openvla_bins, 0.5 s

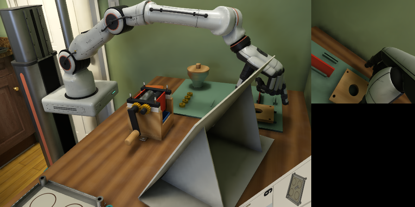R 365 -22 831, 6 89 46, 91 14 -39, 99, tips 22 -15 175, 23 148 177, 8 63 110, -14 57 94, -30 55 84. Base. Camera 463, -6 -89 -46

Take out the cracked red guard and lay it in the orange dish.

126 111 119 128 128 128 147 128 142 129 128 117 129 129 127 123 128 128 128 128 128 128 128 128 128
